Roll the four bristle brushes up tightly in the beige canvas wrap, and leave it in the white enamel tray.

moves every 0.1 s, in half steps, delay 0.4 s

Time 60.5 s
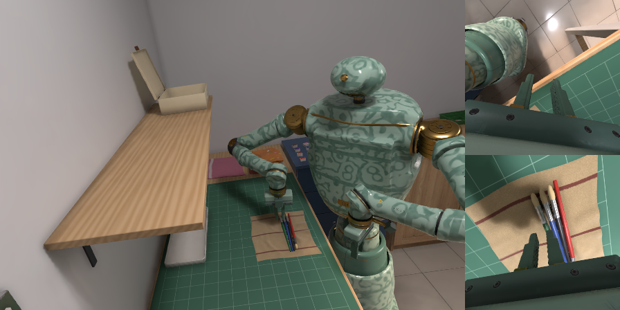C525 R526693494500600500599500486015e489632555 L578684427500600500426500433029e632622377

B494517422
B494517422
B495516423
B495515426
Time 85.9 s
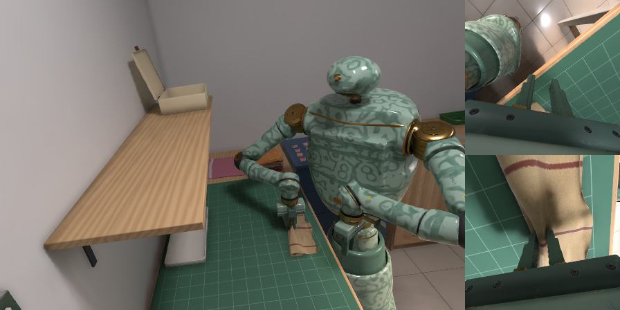C525 R535700484500600500600500500016e494645543 L572684430495600496423493437026e622622377

R500502500500500500497
hold
hold
hold
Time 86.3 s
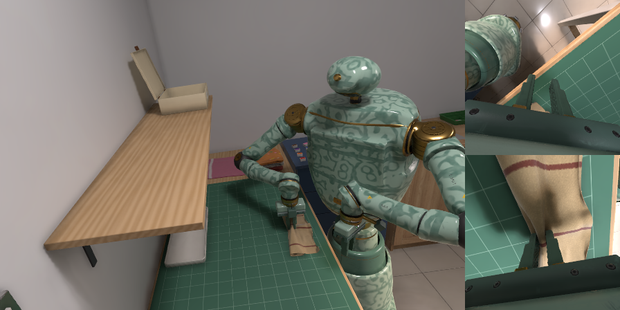C525 R535700484500600500600500500014e494645543 L572684430495600496423493437026e622622377

hold
hold
hold
hold
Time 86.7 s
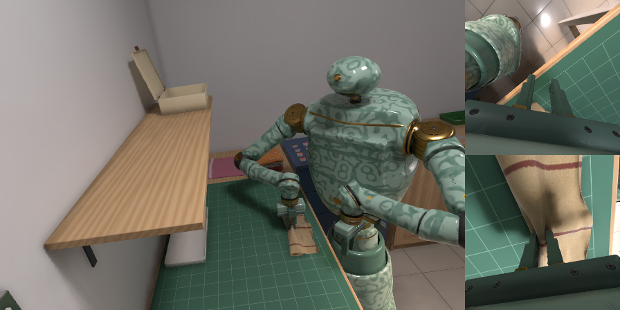C525 R535700484500600500600500500014e494645543 L572684430495600496423493437026e622622377

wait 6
R500490500
R500476500
R497466500
R494458500
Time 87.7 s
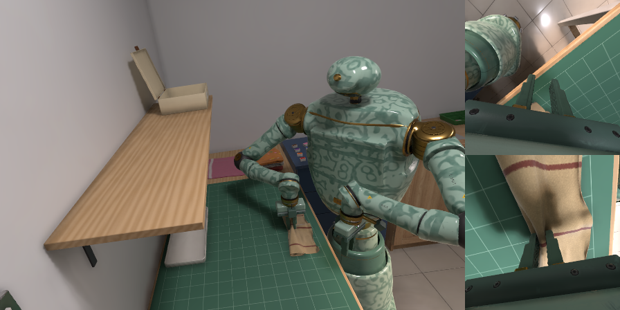C525 R535700484500600500600500500014e494645543 L572684430495600496423493437026e622622377

R492454500
R492456500
R494472500
hold
